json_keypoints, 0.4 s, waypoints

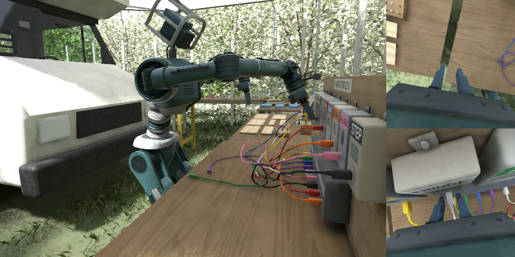R 642 -50 217, 48 0 -88, -2 -100 -1, 28. L 337 373 231, 20 -1 -98, -1 -100 0, 28. Base. Camera 550 -1180 368, -33 93 -18, 94 34 -2
{"right": {"points": [585.1, -50.1, 322.9, 642.7, -25.8, 217.8, 641.9, -73.5, 217.2]}, "left": {"points": [313.0, 374.2, 349.0, 337.0, 349.6, 231.6, 337.4, 397.3, 231.4]}, "base": [0.0, 0.0, 0.000]}

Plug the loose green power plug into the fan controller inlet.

{"right": {"points": [572.6, -50.2, 336.7, 630.0, -25.6, 231.5, 629.5, -73.3, 230.9]}, "left": {"points": [313.0, 374.2, 348.9, 337.0, 349.7, 231.5, 337.5, 397.4, 231.3]}, "base": [0.3, 0.1, 0.000]}
